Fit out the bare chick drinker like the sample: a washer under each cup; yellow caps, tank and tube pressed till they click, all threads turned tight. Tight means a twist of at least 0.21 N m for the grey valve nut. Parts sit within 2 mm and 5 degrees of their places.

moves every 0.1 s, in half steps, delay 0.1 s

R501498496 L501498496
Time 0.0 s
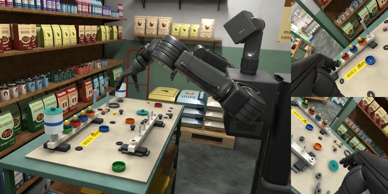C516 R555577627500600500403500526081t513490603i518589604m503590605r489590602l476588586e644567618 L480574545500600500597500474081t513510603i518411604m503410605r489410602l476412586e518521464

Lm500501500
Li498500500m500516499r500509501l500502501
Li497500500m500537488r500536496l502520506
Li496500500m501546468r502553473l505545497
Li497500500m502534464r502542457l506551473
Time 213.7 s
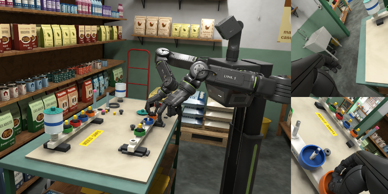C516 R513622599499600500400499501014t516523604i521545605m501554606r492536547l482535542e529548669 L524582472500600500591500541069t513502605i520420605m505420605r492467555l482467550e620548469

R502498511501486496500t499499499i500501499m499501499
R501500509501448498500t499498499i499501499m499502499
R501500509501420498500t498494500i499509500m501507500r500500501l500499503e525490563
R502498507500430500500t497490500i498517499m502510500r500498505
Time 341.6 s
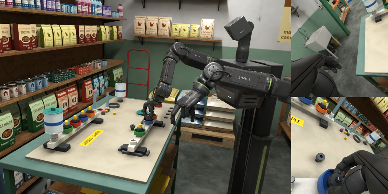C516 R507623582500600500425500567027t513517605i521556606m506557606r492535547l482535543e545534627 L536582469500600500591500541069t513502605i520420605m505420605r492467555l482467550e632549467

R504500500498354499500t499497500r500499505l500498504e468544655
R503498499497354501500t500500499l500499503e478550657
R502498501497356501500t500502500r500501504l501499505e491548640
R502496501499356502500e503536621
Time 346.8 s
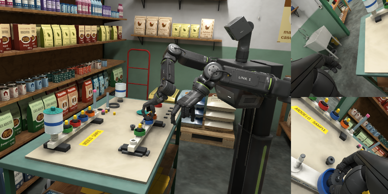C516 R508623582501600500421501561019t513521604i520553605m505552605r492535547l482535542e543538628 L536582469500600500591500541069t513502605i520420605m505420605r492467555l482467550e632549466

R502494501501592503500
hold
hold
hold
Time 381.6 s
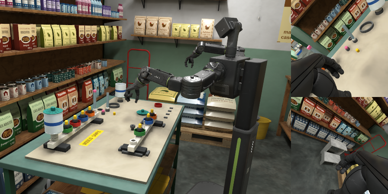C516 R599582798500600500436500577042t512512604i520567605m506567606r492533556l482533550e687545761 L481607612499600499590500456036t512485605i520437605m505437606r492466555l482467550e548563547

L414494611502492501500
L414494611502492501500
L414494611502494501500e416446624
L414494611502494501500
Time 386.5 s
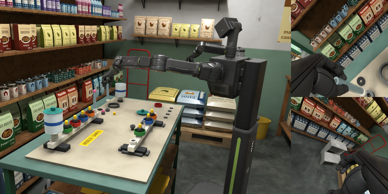C516 R599582798500600500436500577042t512512604i520567605m506567606r492533556l482533550e688546761 L441601663500600499594500466009t513473605i520454605m505449606r492466550l482467545e520551605

L501496498m500509496
Li499504499
Lr499499499l500499499
hold
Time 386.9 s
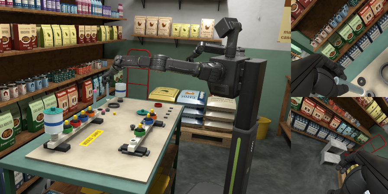C516 R599582798500600500436500577042t512512604i520567605m506567606r492533556l482533550e688546761 L441601663500600499594500466009t513473605i520454605m506449606r492465548l482466543e520551606

Lt500486496m499510496 B496500500
Lr500499499 B484502500
Lm499510495 B467504501
Lt500486495 B454505501
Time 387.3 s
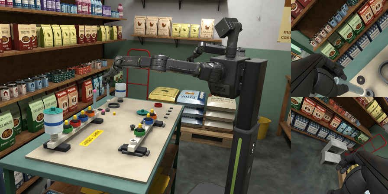C516 R602583795501600499436501577042t512512604i520567605m506567606r492533556l482533550e692546756 L444602660500600499594499466008t513472605i520454605m505449606r491464547l482465543e525551601

Lt500485495 B449505501
Li499504498 B452505501
Li499505498m500511495 B463504501
B481502500
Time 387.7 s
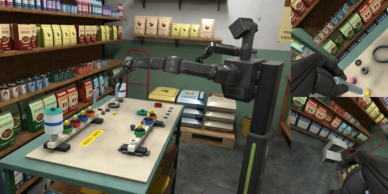C516 R618581779499600501436499576042t512512604i520567605m506567606r492533556l482533550e705546743 L460600643499600500594501467008t513472605i520454605m504449606r492464547l482465543e539551588

hold
hold
hold
hold
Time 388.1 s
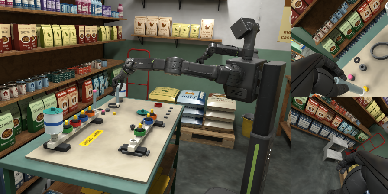C516 R616583781500600500436501577042t512512604i520567605m506567606r492533556l482533550e706546742 L459602645500600499594499467008t513472605i520454605m505449606r492464547l482465543e539551588

L511490489
hold
hold
hold
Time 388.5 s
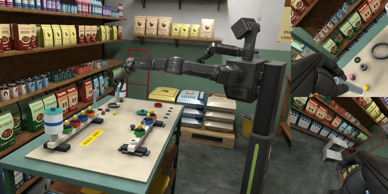C516 R618582779500600500436500577042t512512604i520567605m506567606r492533556l482533550e706546742 L460601643500600500594500467008t513472605i520454605m505449606r492464547l482465543e539551587

hold
hold
Lt499485495i499503499
hold
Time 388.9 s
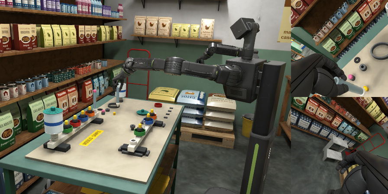C516 R618582780500600500436500577042t512512604i520567605m506567606r492533556l482533550e706546742 L460601644500600499594500467008t513472605i520454605m505449606r492464547l482465543e539551587

hold
L508498497500504500500
L519498490500510500500
L537494482500520500500
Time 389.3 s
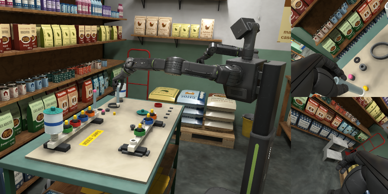C516 R618582780500600500436500576042t512512604i520567605m506567606r492533556l482533550e706546742 L460601643500600499594500465008t513472605i520454605m505449606r492464547l482465543e539551585

L553492473500530500500
L566490468500538500500
L574490464500542500500
L578488464501546498500
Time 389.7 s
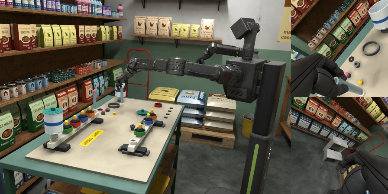C516 R618582780500600500436500576042t512512604i520567605m506567606r492533556l482533550e706546742 L469600639499600499586500449008t513472605i520454605m505449606r492464547l482465543e541550572

L580490465501546498500
L581488463501548498500
L581490463501548498500e528508427
L581490463501548498500t498485495e531506431
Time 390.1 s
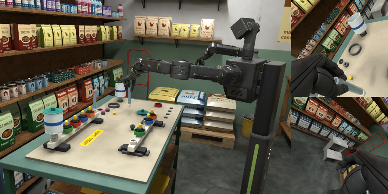C516 R618582780500600500436500576042t512512604i520567605m506567606r492533556l482533550e706546742 L482599633499600500570500428008t513472605i520454605m505449606r492464547l482465543e545552558

L583490463501548498500
L583490463501548498500
L581488463501548498500
L581490463501548498500
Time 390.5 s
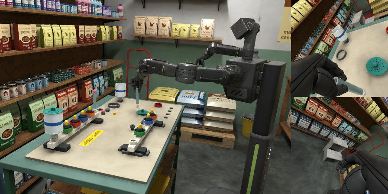C516 R618582780500600500436500576042t512512604i520567605m506567606r492533556l482533550e706546742 L495597628499600500549500413008t511472605i520454605m505449606r492464547l482465543e551553548

L581488463501548498500
L583490463499548497500
L581490463498548499500
L578494464498546499500
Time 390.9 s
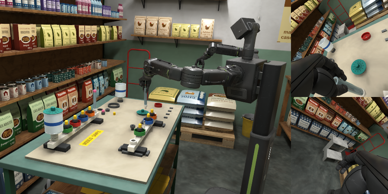C516 R618582780500600500436500576042t512512604i520567605m506567606r492533556l482533550e706546742 L508596622499600500525500403008t511472605i520454605m505449606r492464547l482465543e556556540

L573498466501544498500
L559508474501538498500
L541516482501530498500
L524518488501520498500t501486495
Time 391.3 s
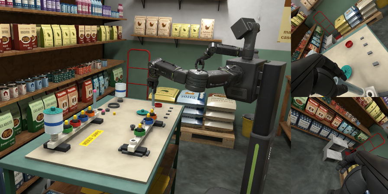C516 R618582779500600500436500576042t512512604i520567605m506567606r492533556l482533550e706546742 L518596618499600500503500400008t511472605i520454605m505449606r492464547l482465543e560559535

hold
hold
Lm500513494
L503498499
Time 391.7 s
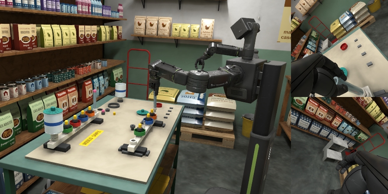C516 R618582780500600500436500576042t512512604i520567605m506567606r492533556l482533550e706546742 L519598617500600501498501400008t512472605i520454605m505449606r492464547l482465543e561559534

hold
Lm500508496l501501501
Lm500507497
Lm500508497
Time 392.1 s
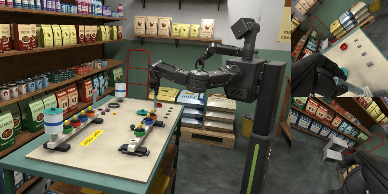C516 R618582780500600500436500577042t512512604i520567605m506567606r492533556l482533550e706546742 L519598617500600501498501400008t512472604i520454605m505448607r492464547l482466543e560559535

Ll500501502
Lm499510496
Ll501501501
hold
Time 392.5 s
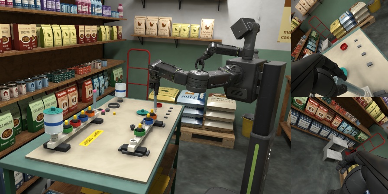C516 R618582780500600500436500577042t512512604i520567605m506567606r492533556l482533550e706546742 L519598617500600501498501400008t511471604i520454605m505448607r492464547l482467545e560559535

hold
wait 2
L503500497501500503500
L507500494509500510500
L508502490514500514500
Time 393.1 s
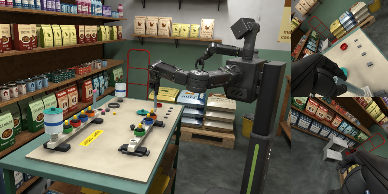C516 R618582780500600500436500577042t512512604i520567605m506567606r492533556l482533550e706546742 L519598617499600502498502400008t511471604i520454605m505448607r492464547l483467545e561559534

L508506490513500511500
L507510494
L503514497504500501500
L503514499
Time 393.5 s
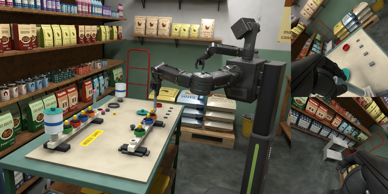C516 R618582779500600500436500577042t512512604i520567605m506567606r492533556l482533550e706546742 L520600616494600507498507400008t511471604i520454605m505448607r492464547l483467545e564561531

L501514498
L503514499
L503516499
L503498499
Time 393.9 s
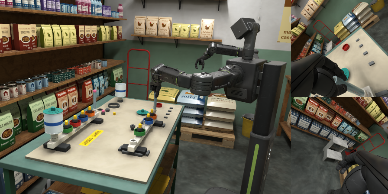C516 R618582780500600500436500577042t512512604i520567605m506567606r492533556l482533550e706546742 L520601616494599508498508400007t511470604i520455605m505447607r492464547l483467545e564561531

L501496498
hold
hold
hold
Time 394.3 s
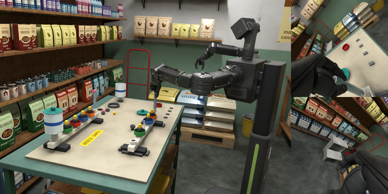C516 R618582780500600500436500576042t512512604i520567605m506567606r492533556l482533550e706546742 L519601616494600508498508400007t511470604i520455605m505447607r492464547l483467545e564561531

hold
L503498499
L501496498
L500494500
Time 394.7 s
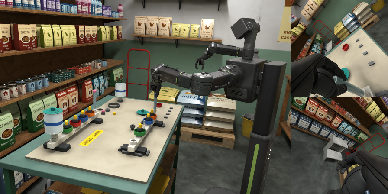C516 R618582780500600500436500577042t512512604i520567605m506567606r492533556l482533550e706546742 L520601616494600508498508400007t511470604i520454605m505447607r492464547l483467545e564561531

hold
L502498501
L502506501
L503510499
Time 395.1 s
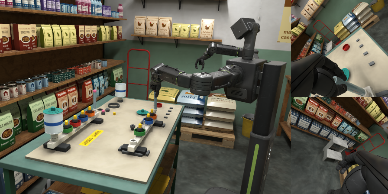C516 R618582780500600500436500576042t512512604i520567605m506567606r492533556l482533550e706546742 L519600616494600508498508400007t511470604i520454605m505447607r492464547l483467545e564561531

L503514499
L503498499
hold
hold
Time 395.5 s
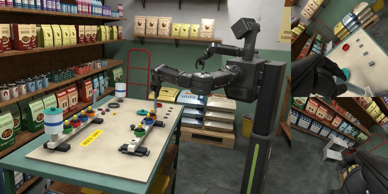C516 R618582780500600500436500577042t512512604i520567605m506567606r492533556l482533550e706546742 L520601616494600508498508400007t511470604i520455605m505447607r492464547l483467545e564561531

hold
L501500498
hold
hold
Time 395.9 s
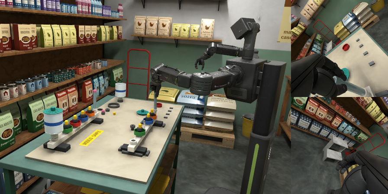C516 R618582780500600500436500577042t512512604i520567605m506567606r492533556l482533550e706546742 L520601616494600508498508400007t511470604i520455605m505447607r492464547l483467545e564561531

L503498499
L503494499
L498494499
L494494498
L492500499
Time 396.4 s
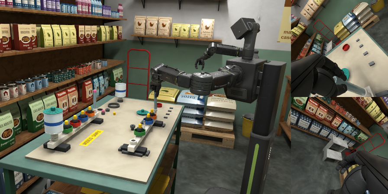C516 R618582780500600500436500577042t512512604i520567605m506567606r492533556l482533550e706546742 L519600616494600508498508400007t511470604i520455605m505447607r492464547l483467545e564561531

L496506499
L500512500
L503514499
L503498499
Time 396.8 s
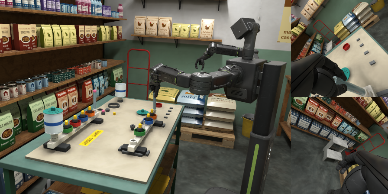C516 R618582780500600500436500577042t512512604i520567605m506567606r492533556l482533550e706546742 L518601616494600508498508400007t511470604i520455605m505447607r492464547l483467545e564561531

hold
hold
hold
hold
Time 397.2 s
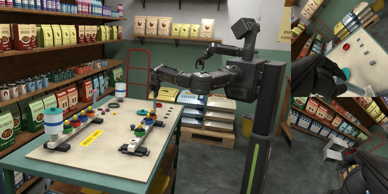C516 R618582780500600500436500577042t512512604i520567605m506567606r492533556l482533550e706546742 L518601616494600508498508400007t511470604i520455605m505447607r492464547l483467545e564561532

hold
hold
L501502498
L501508498
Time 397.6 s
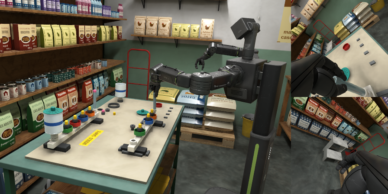C516 R618582780500600500436500577042t512512604i520567605m506567606r492533556l482533550e706546742 L518601616494600508498508400007t511470604i520455605m505447607r492464547l483467545e564561531

L501512498
L503516499
L501498498
hold
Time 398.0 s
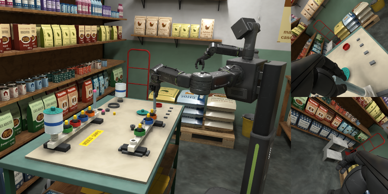C516 R618582780500600500436500577042t512512604i520567605m506567606r492533556l482533550e706546742 L519601617494599508498508400007t511470604i520455605m505447607r492464547l483467545e564561531

hold
hold
hold
hold
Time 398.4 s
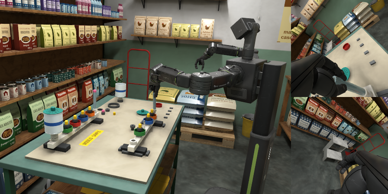C516 R618582780500600500436500576042t512512604i520567605m506567606r492533556l482533550e706546742 L518601616494600508498508400007t511470604i520455605m505447607r492464547l483467545e564561532

hold
L503496499
L503494499
L508494497502500507500
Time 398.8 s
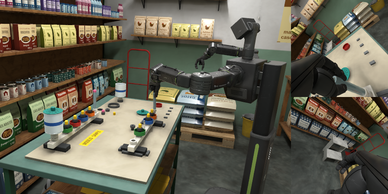C516 R618582780500600500436500577042t512512604i520567605m506567606r492533556l482533550e706546742 L518601616494600508498508400007t511470604i520455605m505447607r492464547l483467545e564561531

L513496494502500511500
L513502494
L508508497
L504512500501500503500
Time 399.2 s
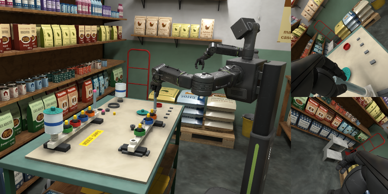C516 R618582779500600500436500576042t512512604i520567605m506567606r492533556l482533550e706546742 L520601616489599508498508400007t511470604i520455605m505447607r492464547l483467545e566561530

L500514500
L501500498500500500500
hold
hold
